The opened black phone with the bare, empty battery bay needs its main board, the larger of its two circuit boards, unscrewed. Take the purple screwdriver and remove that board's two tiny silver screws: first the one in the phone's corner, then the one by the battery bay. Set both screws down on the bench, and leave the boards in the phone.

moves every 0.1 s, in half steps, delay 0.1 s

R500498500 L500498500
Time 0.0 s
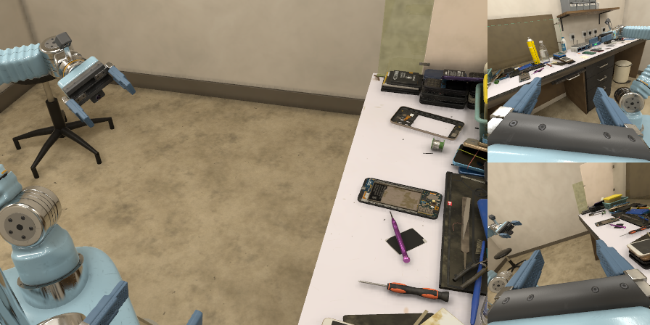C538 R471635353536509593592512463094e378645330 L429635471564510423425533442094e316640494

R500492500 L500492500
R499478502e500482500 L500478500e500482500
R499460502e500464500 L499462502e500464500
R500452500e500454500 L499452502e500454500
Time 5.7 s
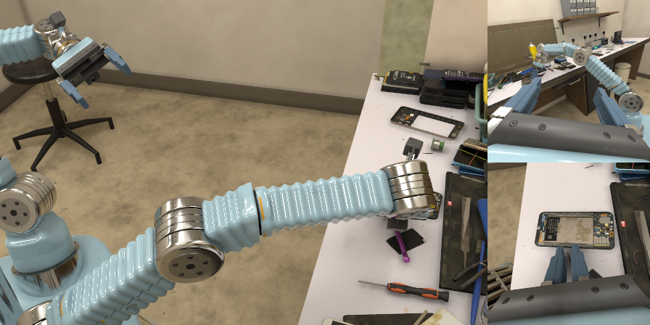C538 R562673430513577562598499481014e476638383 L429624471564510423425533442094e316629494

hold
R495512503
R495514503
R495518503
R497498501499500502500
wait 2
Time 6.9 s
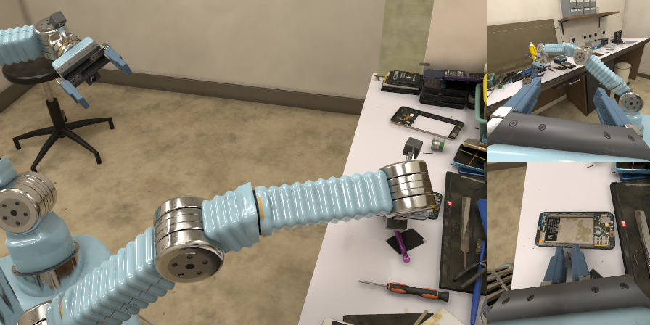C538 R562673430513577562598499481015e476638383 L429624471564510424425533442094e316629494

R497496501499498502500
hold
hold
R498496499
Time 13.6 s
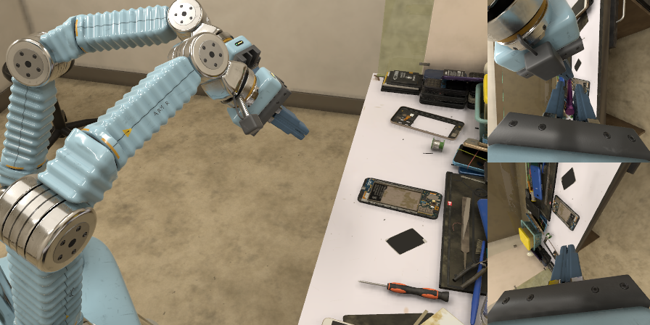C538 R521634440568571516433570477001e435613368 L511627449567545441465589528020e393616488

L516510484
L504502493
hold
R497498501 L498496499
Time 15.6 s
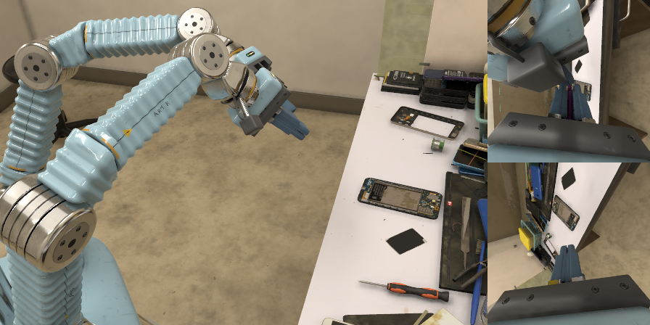C538 R522634439569571516433570477001e435613368 L515630446567545441464589528008e397617486

L498494499
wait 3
R496500501500500500530
R496498501
R494496500
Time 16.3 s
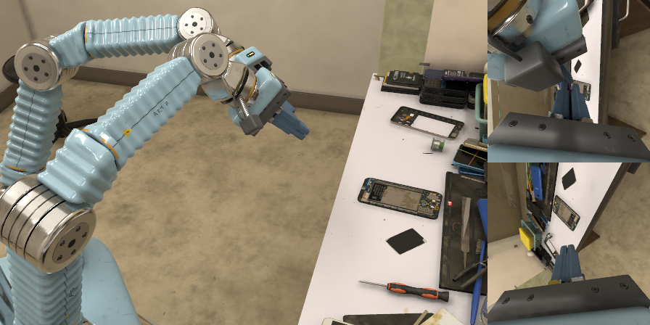C538 R521634439569571516433570477001e435613368 L515630446567546441464589528007e397617486

R490490499 L497496501
R486486497497500501500 L495496503
R488486498491496501500 L492494506
R495494503483492501540 L487492513501498503500
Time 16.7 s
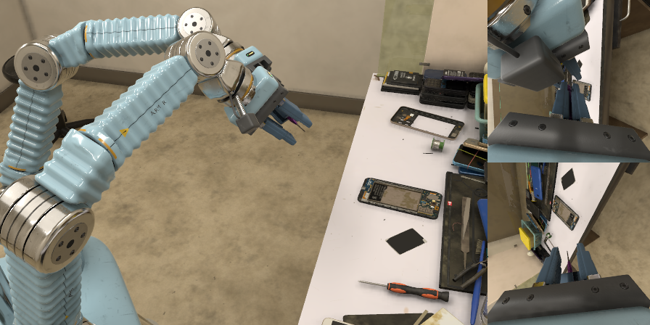C538 R520633439568571516433570476030e434613368 L515629446567545441465589528007e397617486

R508508507472486501540 L482496523501496509500
R521524511461480504540 L473500535503494518500
R543546516447472508540 L466506552503488528500
R558562522437466511500 L458512564506484538500
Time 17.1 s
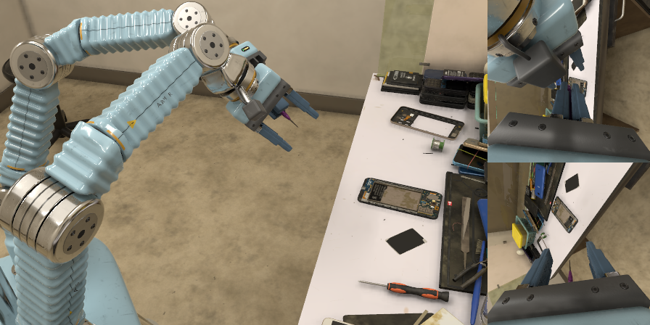C538 R521634441566574509435563458069e437614373 L512629450565550443459587528007e395616487

R568572525434462514500 L454522573508478547500
R568570523436462515500 L453528579510474552500
R568566516444466515500 L451530583514472553500
R568562510453472514500 L450530587514470553500
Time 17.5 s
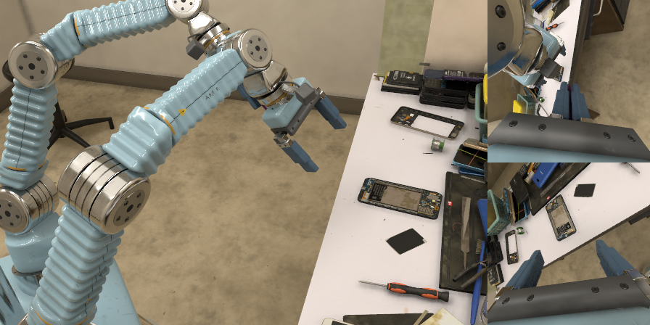C538 R535649445559580489447529421094e450619391 L503634465555570454431569523007e394616487

R569554502465478509500 L450528587516466552500
R567548495477484507500 L448528586519464551500
R564538485488492504500 L449528584520462547500
R559534482 L449528584523462546500
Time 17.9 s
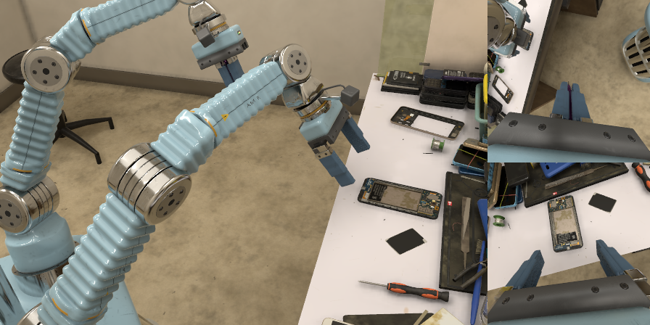C538 R549661446555580477460502409094e461629404 L493640482534590473408538509007e400618486

R551526481 L452528581522464541500
R541520484 L455528571521466537500
R528512491 L464526558518474527500
R517506493 L473524542515480520500
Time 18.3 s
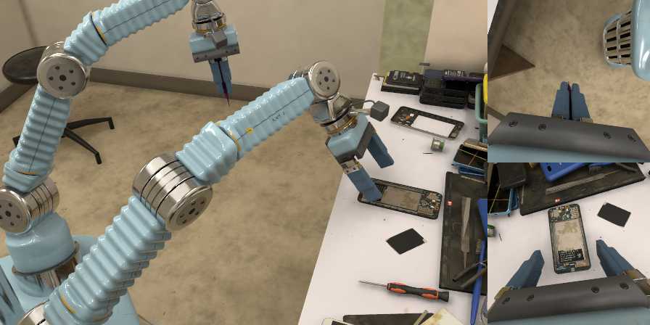C538 R560667443555580476461500408094e468636406 L483646499511599492401510487007e406621485

L483520526510488514500
L490514511
L495506503501498503500
hold
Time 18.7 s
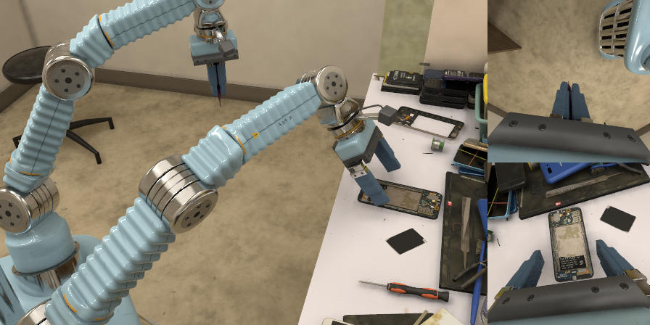C538 R562669442555580476461500408094e469637407 L479650505501600500402501478007e407621485

R498498499
hold
hold
R500498500
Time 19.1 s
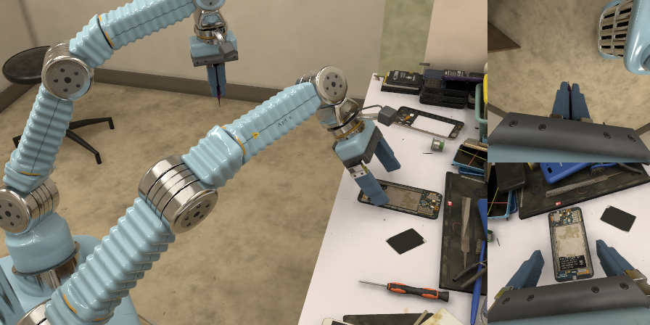C538 R562669442555580476461500408094e469637406 L479651505501600500403500477007e407621485

R501502498
R501508498499500497500
R499512496
R499510496
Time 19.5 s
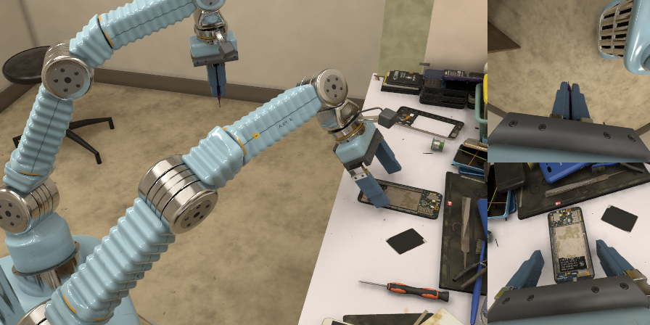C538 R563670442556580476461500408094e469637406 L479651505501600500403500478007e407621485

R501506496
hold
hold
hold
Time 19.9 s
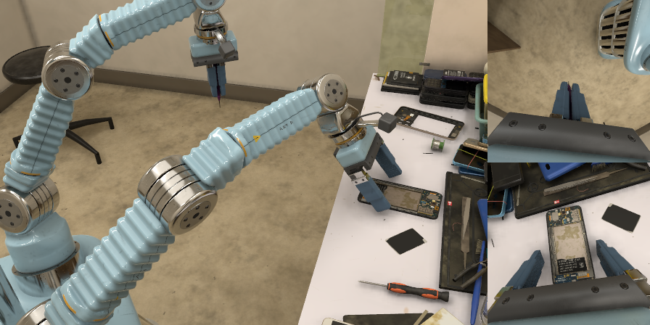C538 R563672442556579476461500408094e469636405 L479651505501600500403500478007e407621485

hold
R498500499
R498502499
R498504499
R498504499
R498506499
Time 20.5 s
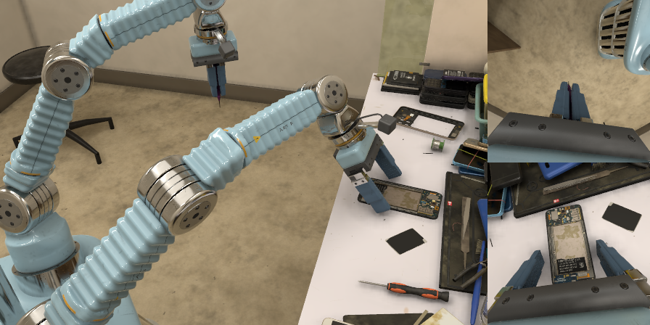C538 R563673442556579476461500408094e469636405 L479651505501600500403500478007e407621485

R498498499
hold
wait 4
R498498499500500500486
hold
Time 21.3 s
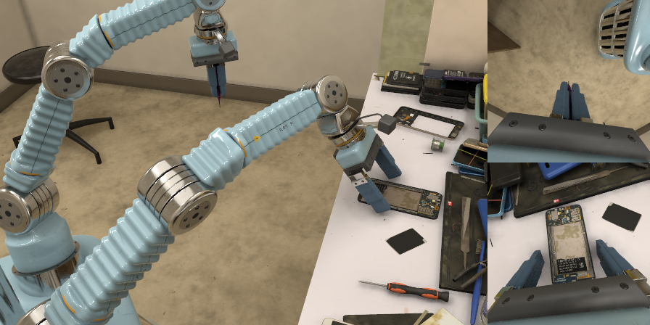C538 R563673442556579476461500408094e469636405 L479651505501600500403500478007e407621485

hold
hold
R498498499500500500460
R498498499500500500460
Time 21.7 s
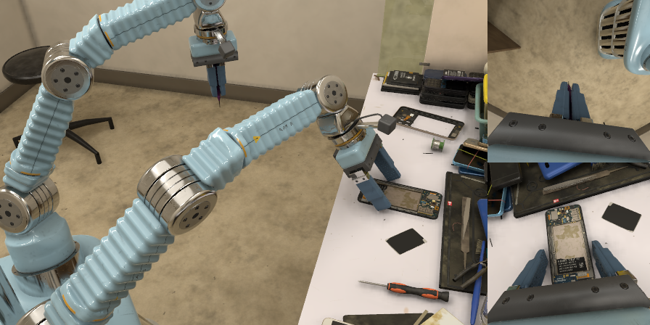C538 R563673442556579476461500408075e469636405 L479651505501600500403500478007e407621485

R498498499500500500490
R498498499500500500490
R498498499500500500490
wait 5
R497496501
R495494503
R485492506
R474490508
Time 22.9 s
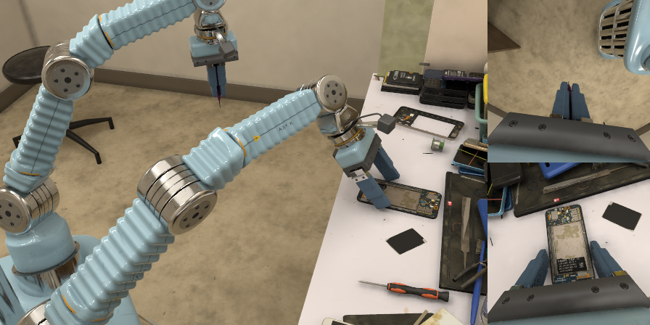C538 R563673442556580476461500408074e469636405 L479651505501600500403500478007e407621485

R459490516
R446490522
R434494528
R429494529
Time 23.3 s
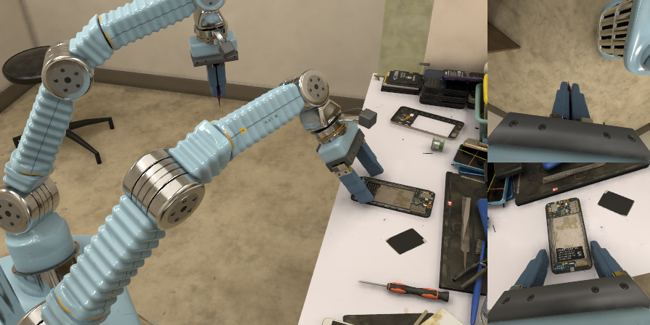C538 R554671446556579476461500408075e465632404 L479651505501600500403500478007e407621485

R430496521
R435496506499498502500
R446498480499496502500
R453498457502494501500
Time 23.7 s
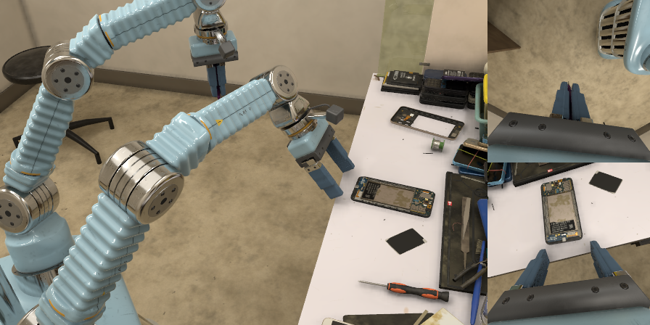C538 R540671449556579476462500408074e458626401 L479651505501600499403500478007e407621485

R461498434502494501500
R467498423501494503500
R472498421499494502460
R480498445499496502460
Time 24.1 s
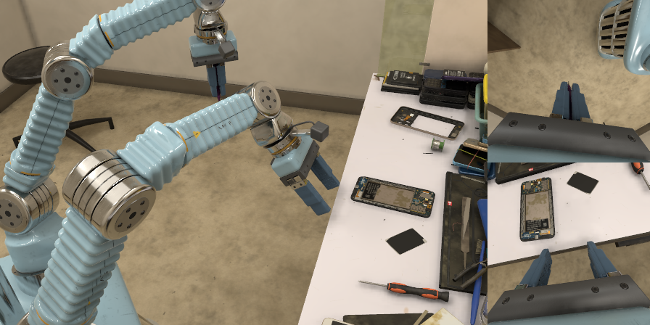C538 R533672435557580480466500406064e450619387 L479651505501600500403500478007e407621485

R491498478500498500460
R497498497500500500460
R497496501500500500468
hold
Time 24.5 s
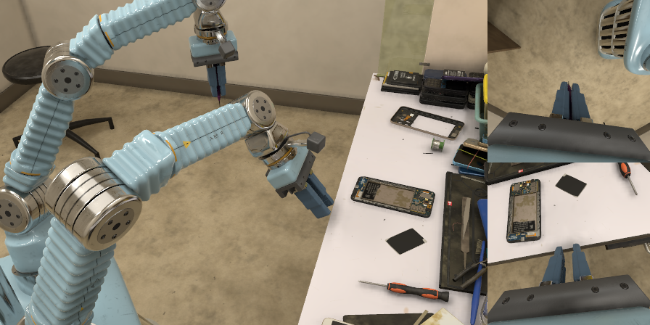C538 R532672430557580481467500405010e447617380 L479651505501600500403500478007e407622485

R498498499
R500496500
R501490503500500500540
R505482510500500500540
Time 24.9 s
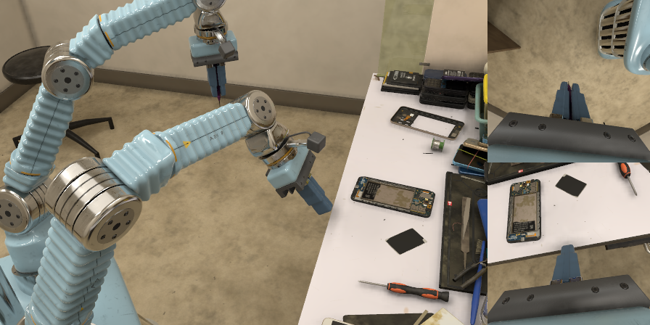C538 R532672430557580481468500405000e447617380 L479651505501600500403500478007e407622485

R513478517500502500540
R529480527500502500540
R544484532500504500540
R558490536500506500540
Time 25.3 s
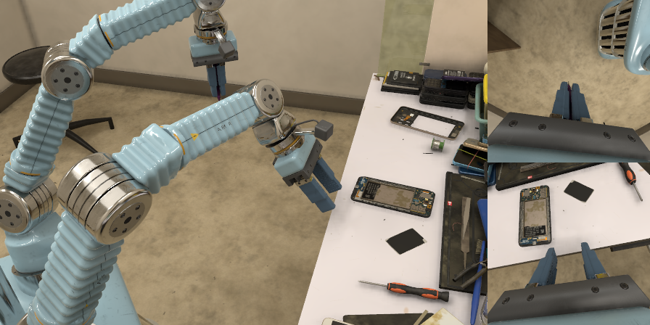C538 R536668435556580480466500406052e449618384 L479651505501600500403501478007e407621485

R565492539501506498535
R566496535501506498500
R567498527
R562500516499504497500
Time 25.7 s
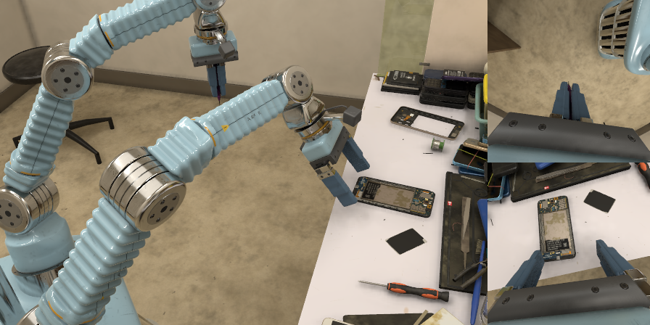C538 R549667442555580478462500407094e459625397 L479651505501600500403501478007e407621485

R551502506
R537500497
R523498493
R510498495
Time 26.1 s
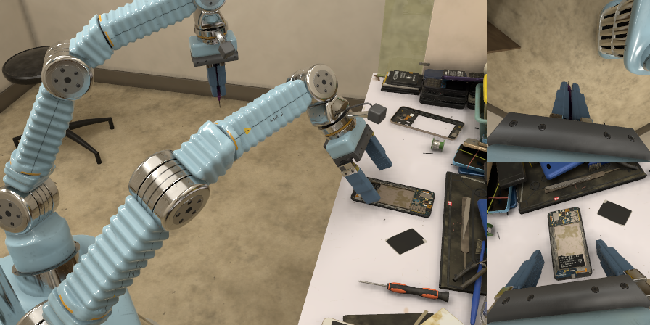C538 R559668443555580476461500408094e466634405 L479651505501600500403500478007e407621485

hold
hold
hold
R498500499
R498504499
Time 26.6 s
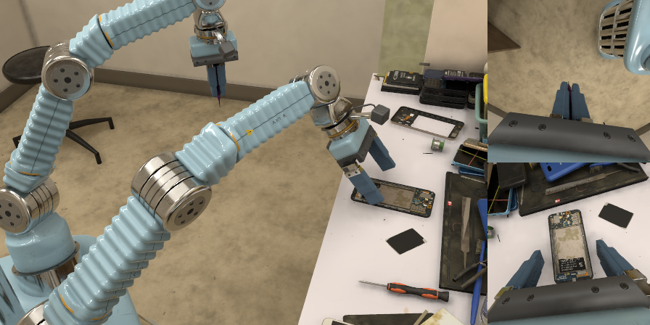C538 R560668443556580476461500408094e467635405 L479651505501600500403500478007e407621485

R498508499502502501500
R500510500
R500510500
R498508499
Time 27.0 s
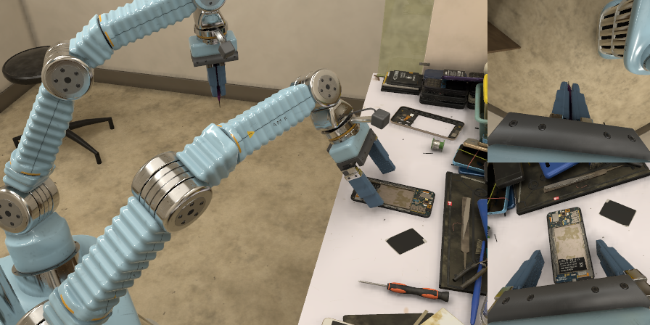C538 R560671443555580477460501408094e467635405 L479651505501600500403500478007e407621485

hold
hold
hold
R497498501
R497502501
